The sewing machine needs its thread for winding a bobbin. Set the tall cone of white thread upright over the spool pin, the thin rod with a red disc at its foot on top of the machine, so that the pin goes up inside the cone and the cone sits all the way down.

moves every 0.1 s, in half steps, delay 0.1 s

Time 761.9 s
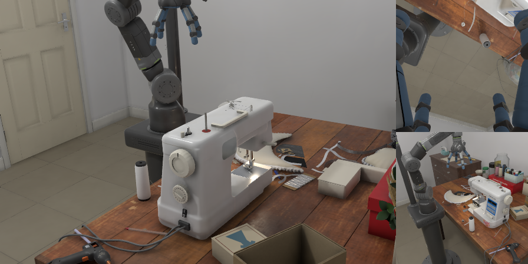C521 R482554599500600500422500438150t500414647i586500647m500586647r414500647e435538663

hold
Ri503500499r497500499
Ri511500495r489500495
Ri517500491r483500491
Ri519500489r481500489
Ri516500489r484500489
Ri512500491r488500491
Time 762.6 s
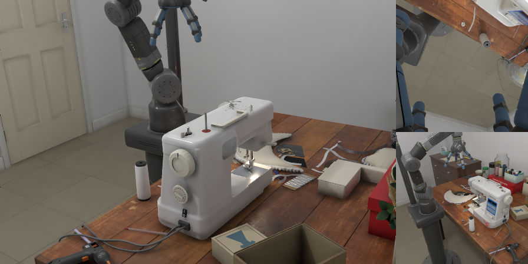C521 R482554599500600500422500438150t500414647i604500637m500586647r396500637e435538663

Ri508500493r492500493
Ri505500496r495500496
Rt500501500
R495514497498502499500t500506500m500494500
R486534492497506498500t500511500m500489500
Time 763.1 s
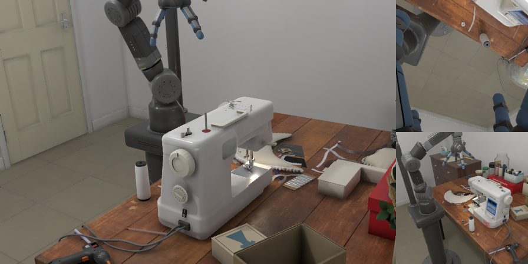C521 R482555599500600500422500438150t500415647i615500629m500585647r385500629e435538663

R472566484491512495500t500511500m500489500
R462594478488516493500t500509500m500490500
R453614473485520494500t500507500m500489500
R450624471483522493500t500505500m500489500
R448628470483522493500t500505500m500490500
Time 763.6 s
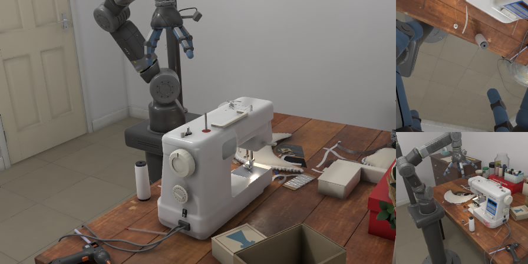C521 R476571595503600492416498446121t500431647i615500629m500567647r385500629e424542667

R446628469484522491500t500506500m500489500
R446628469483522493500t500507500m500489500
R444628468483522493500t500508500m500489500
R446628469482522492500t500508500m500490500
R444630468483522490500t500508500m500495500
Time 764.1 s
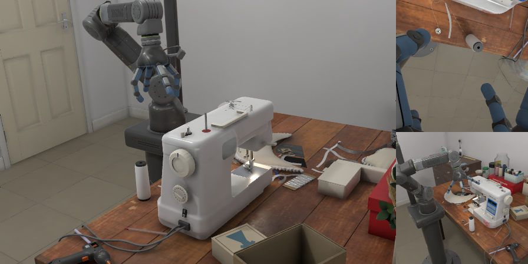C521 R463602587506597478407498463092t500442647i615500629m500550647r385500629e409552677

R445626471484522491500t500508500m500496500
R447622472483522493500t500508500
R454606476485520494500t500505500
R462584481489516496500t500501499m500498499
R475554488492510498500t500505499i498500502m500492498r502500502
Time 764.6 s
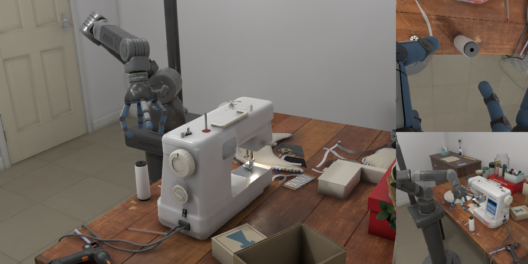C521 R453624582507594468403500476079t500452647i615500629m500547647r385500629e405556682

R488528493t500502500i500500501m500500499r500500501
Rm500502500
hold
hold
R498502499i501500499r499500499
R496514491
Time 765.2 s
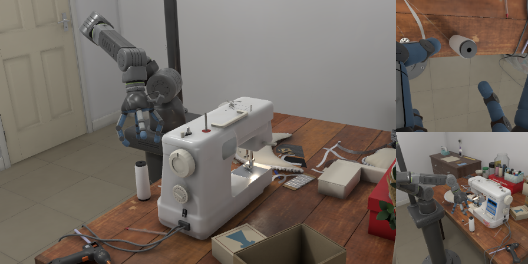C521 R451629580507593465402500479076t500454647i613500630m500546646r387500630e405557683

R495532481498500499500t500503500m500498501
R493554471t500505500m500495501
R493570468497500498500t500508500m500493500
R496576470t500505500
R498576476t500506500m500494500
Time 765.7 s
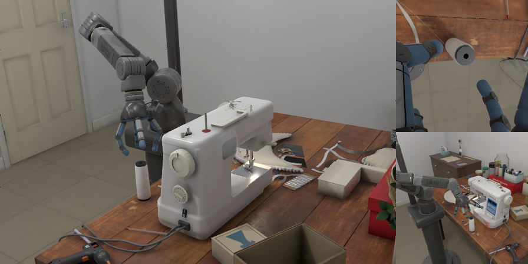C521 R450639575508593464402500479065t500460647i613500631m500541647r387500631e405556676

R501564482t500505500m500495500
R501548489t500505500m500495500
R501528494t500505500m500495500
Rt500505500m500495500
Rt500505500m500495500
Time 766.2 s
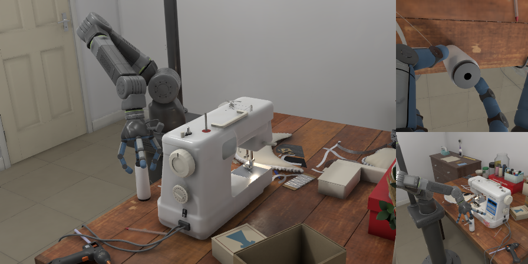C521 R450650572508593463402500479050t500468647i613500631m500533647r387500631e406556670

Rt500505500m500495500
Rt500505500m500495500
Rt500505500m500495500
Rt500505500m500495500
Rt500502499m500497499
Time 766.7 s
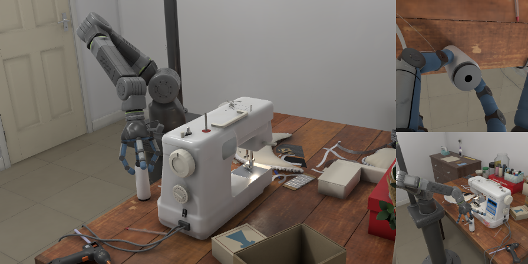C521 R450650572508593463402500479037t500475647i613500631m500527647r387500631e406556670

Rt500507496i499500500m500489495r501500500
Rt500512494i496500503m500482492r504500503
Rt500513494i494500505m500481491r506500505
Rt500513494i495500504r505500504
R500500500i496500503r504500503
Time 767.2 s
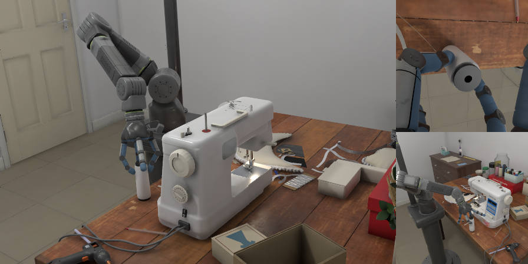C521 R450650572508593463402500479034t500476646i606500637m500526646r394500637e406556670

Ri496500502r504500502
R500490500i497500502r503500502
R500468500
R500438500i495500503r505500503
R500410500i496500502r504500502
R501386498
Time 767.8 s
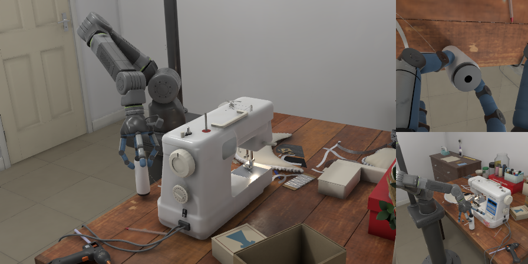C521 R450644572508593463402500479034t500476646i599500641m500526646r401500641e405556672

R504372498i497500502r503500502
R507366495i496500502r504500502
R511364493500498500500
R513364489
R518364485i498500501r502500501
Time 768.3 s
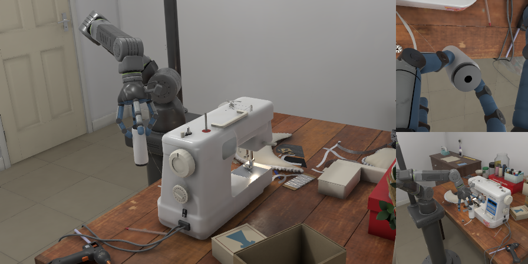C521 R451616571508593463402500479033t500476646i594500644m500526646r406500644e406555677

R525368480
R533370475500498500500
R538374469
R547376462
R556384454
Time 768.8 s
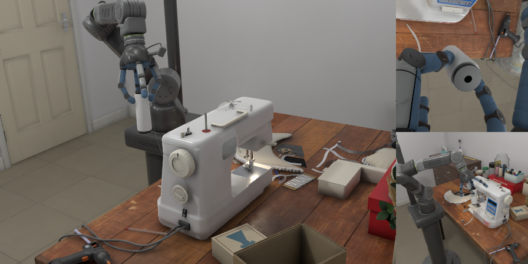C521 R457589566508593463402500478033t500476646i592500644m500526646r408500644e412550671

R565392447500498500500
R573404440
R579416434500498500500e592472419
R582432432e596478419
R582446432e590492418
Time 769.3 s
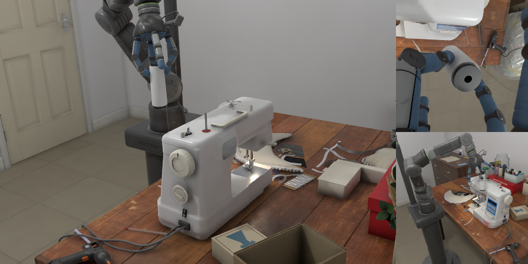C521 R471568554509593464403500477033t500476646i592500645m500526646r408500645e427543655

R581458433e576510407
R581470433e563532393
R585480431e569542390
R579490437
R566498448
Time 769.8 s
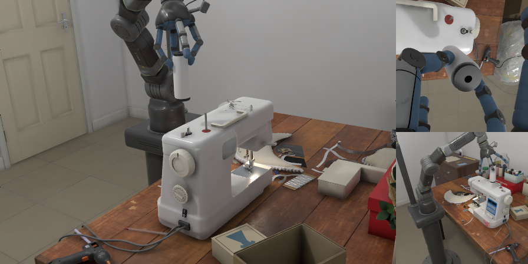C521 R488560540509593464403500477033t500476646i592500645m500526646r408500645e443546635

R545500466
R524500482
hold
hold
hold
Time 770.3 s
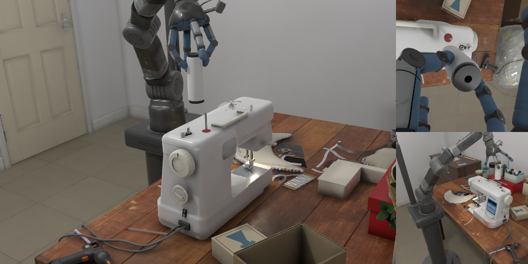C521 R496560534509593464403500477033t500476646i592500645m500526646r408500645e454550625

hold
R502500497
R511504488
R522510478501498503500
R527512472
R528514475
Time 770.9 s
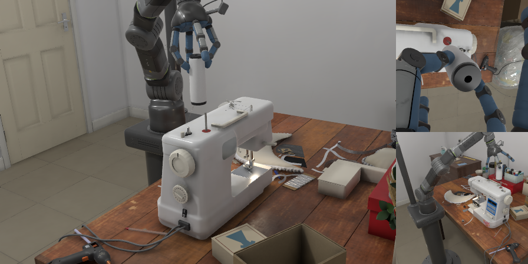C521 R498561531508593464403500476033t500476646i592500645m500526646r408500645e456551623

R521518480
R514520487
R507522492
R504522498
R501524498
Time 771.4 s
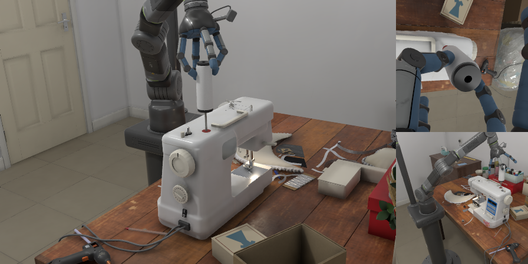C521 R501565528508593464403499476033t500476646i592500645m500526646r408500645e460554619

R500528500
R500538500e469494510
R498546499
R500550500
R500546500
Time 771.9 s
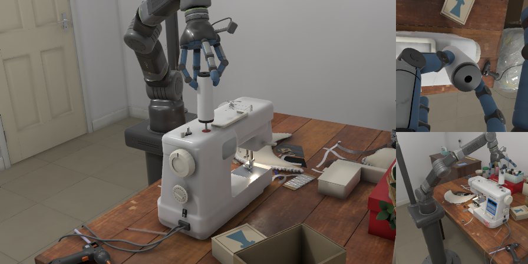C521 R501572528508593464403499476033t500476646i592500645m500526646r408500645e455554621

R499536502
R500524500
hold
Ri499500500m502482492r501500500
hold
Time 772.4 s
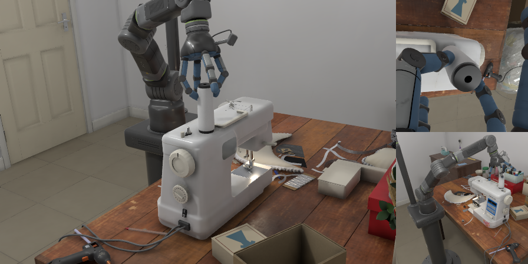C521 R501578528508593464403499476033t500476646i592500645m500526646r408500645e450554622

R500502500
Ri499500500m499482492r501500500
hold
Rt500506498m499490497
Rt500499500i501500500m501500500r499500500
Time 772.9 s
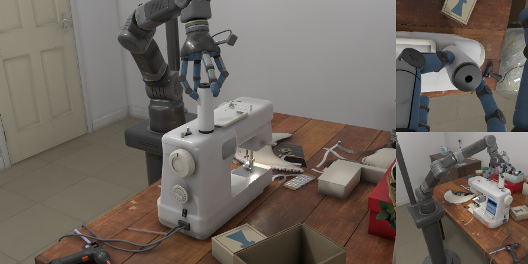C521 R501578528508593464403499476033t500476646i590500645m501526646r410500645e450554622

Rm501501500
Rt500499500m501501500
Rt500498500m500502500
Rt500497500m500502500
Rt500497500m500503500
hold
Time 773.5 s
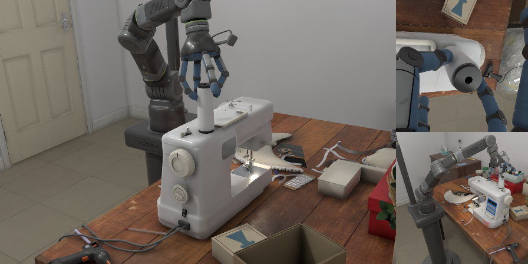C521 R501578528508593464403499476040t500473646i591500645m502529647r409500645e450554622

Rt500498500i510500494m499501500r490500494
Rt500498500i514500492r486500492
R500492504t500494500i518500488m499504500r482500488
R498478512t500489500i514500490m499510500r486500490
R494460527t500485500i510500493m499515500r490500493
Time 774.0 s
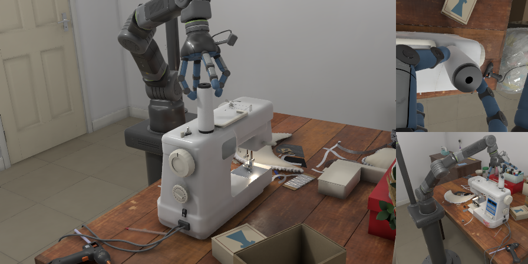C521 R501578528508593464403499476050t500467646i606500636m501533647r394500636e450554622

R489444540t500486500m500515500
R485432556i503500498m500510500r497500498e492466542
R482426573e487460555
R481428581e482458564
R480434583
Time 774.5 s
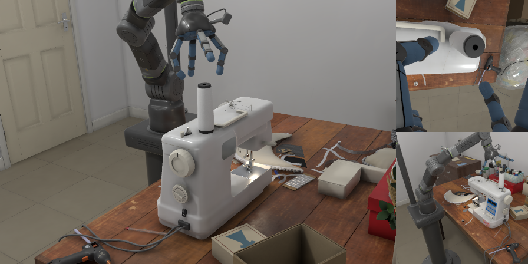C521 R499565539508593464403499476081t500451646i614500630m500549647r386500630e449549628

R482444573i501500499r499500499
R485456558
R492470539
hold
hold
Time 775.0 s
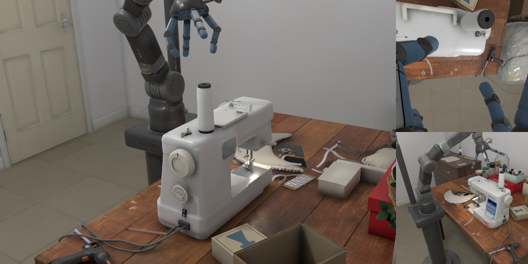C521 R495555552508593464403499476082t500451646i613500630m500549647r387500630e445543639

hold
hold
hold
hold
hold
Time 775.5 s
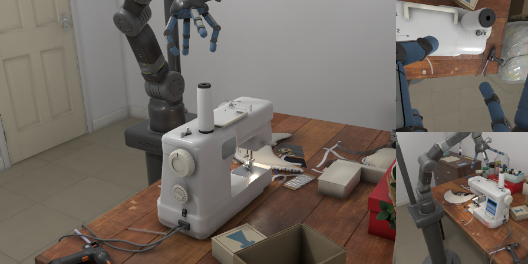C521 R495555552508593464403499476082t500451646i613500630m500549647r387500630e445542640

hold
hold
hold
hold
hold
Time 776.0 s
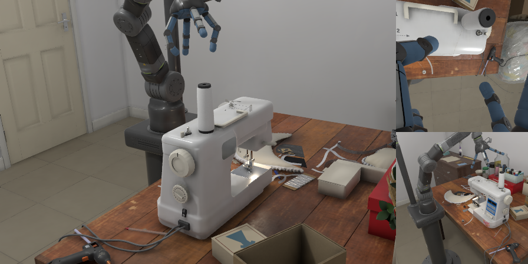C521 R495555552508593464403499476082t500451646i613500630m500549647r387500630e445542640

done
